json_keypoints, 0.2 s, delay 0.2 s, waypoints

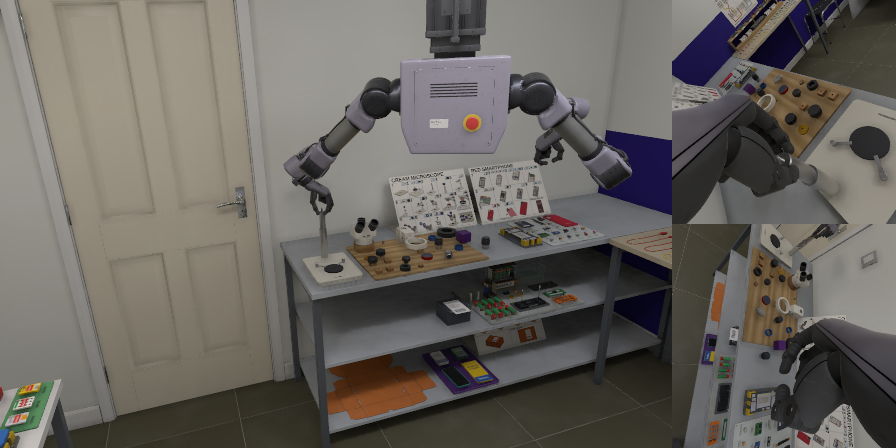R 457 -353 1212, 34 -25 -91, 11 97 -23, 4, tips 15 33 108, 22 60 109, 5 44 74, -11 40 66, -27 38 59. L 415 529 1011, 0 1 -100, -20 98 0, 15, tips 16 -32 124, 22 -60 125, 5 -64 125, -12 -43 56, -28 -40 51. Base. Camera -1480 -13 1639, 92 23 -33, 23 -97 -5
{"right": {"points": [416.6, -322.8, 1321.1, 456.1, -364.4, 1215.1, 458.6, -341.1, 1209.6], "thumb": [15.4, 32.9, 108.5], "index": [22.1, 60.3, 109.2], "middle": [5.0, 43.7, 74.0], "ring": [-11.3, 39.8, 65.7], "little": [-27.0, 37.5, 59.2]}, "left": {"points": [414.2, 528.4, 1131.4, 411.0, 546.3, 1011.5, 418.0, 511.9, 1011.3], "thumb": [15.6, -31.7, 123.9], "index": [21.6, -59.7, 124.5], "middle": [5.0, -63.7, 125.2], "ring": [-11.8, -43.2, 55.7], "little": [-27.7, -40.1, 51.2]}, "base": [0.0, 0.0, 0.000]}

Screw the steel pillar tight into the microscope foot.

{"right": {"points": [416.4, -323.5, 1321.0, 455.8, -364.8, 1214.7, 458.3, -341.3, 1209.3], "thumb": [15.1, 32.3, 108.5], "index": [22.3, 60.8, 109.1], "middle": [5.0, 43.2, 72.7], "ring": [-11.5, 40.0, 65.2], "little": [-27.0, 37.7, 58.5]}, "left": {"points": [417.4, 528.3, 1131.6, 415.6, 538.7, 1011.6, 418.3, 518.5, 1011.5], "thumb": [15.5, -53.8, 116.0], "index": [20.6, -51.5, 121.6], "middle": [5.0, -51.3, 120.2], "ring": [-11.6, -43.3, 55.7], "little": [-27.5, -40.2, 51.1]}, "base": [0.4, 0.2, 0.000]}
